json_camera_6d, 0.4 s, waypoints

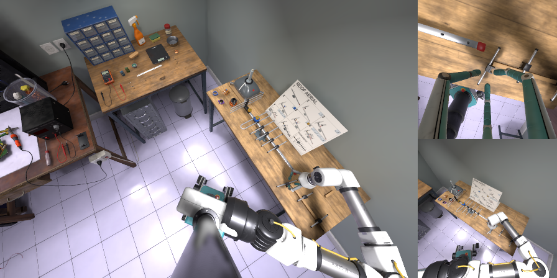R 507 269 915, 1 36 93, 28 89 -35, 35, tips 0 -24 200, 21 12 200, -21 12 199. Base. Camera 1035, -1 -36 -93
{"arm": {"position": [0.507, 0.269, 0.915], "rotation": [0.961, -0.260, 0.093, 0.276, 0.895, -0.352], "gripper": 0.035, "thumb": [0.000, -0.024, 0.200], "index": [0.021, 0.012, 0.200], "middle": [-0.021, 0.012, 0.199]}, "base": [0.000, 0.000, 0.000]}

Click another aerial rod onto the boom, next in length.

{"arm": {"position": [0.513, 0.274, 0.930], "rotation": [0.959, -0.266, 0.099, 0.277, 0.801, -0.531], "gripper": 0.034, "thumb": [0.000, -0.023, 0.200], "index": [0.020, 0.011, 0.200], "middle": [-0.020, 0.012, 0.199]}, "base": [0.000, 0.000, 0.000]}
